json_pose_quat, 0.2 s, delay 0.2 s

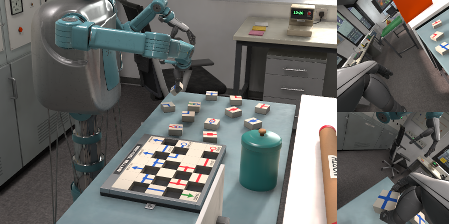R 379 135 73, -6 0 -100, -5 100 0, 44, tips 16 16 124, 22 74 125, 5 75 125. L 361 421 182, 0 0 -100, -97 -26 0, 96, tips 15 12 123, 21 -106 124, 4 -106 125. Base. Camera 579 -1830 789, -11 91 -39, 99 12 1
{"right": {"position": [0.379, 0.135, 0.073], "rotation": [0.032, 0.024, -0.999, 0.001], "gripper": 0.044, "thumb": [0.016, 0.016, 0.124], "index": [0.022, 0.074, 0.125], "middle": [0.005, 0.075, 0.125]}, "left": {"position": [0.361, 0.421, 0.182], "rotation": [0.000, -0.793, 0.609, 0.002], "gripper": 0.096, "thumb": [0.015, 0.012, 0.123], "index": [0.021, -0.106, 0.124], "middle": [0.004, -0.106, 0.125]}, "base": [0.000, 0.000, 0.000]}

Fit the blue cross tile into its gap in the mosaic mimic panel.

{"right": {"position": [0.386, 0.145, 0.073], "rotation": [0.137, -0.084, -0.987, -0.014], "gripper": 0.030, "thumb": [0.019, 0.050, 0.115], "index": [0.020, 0.052, 0.119], "middle": [0.005, 0.063, 0.121]}}
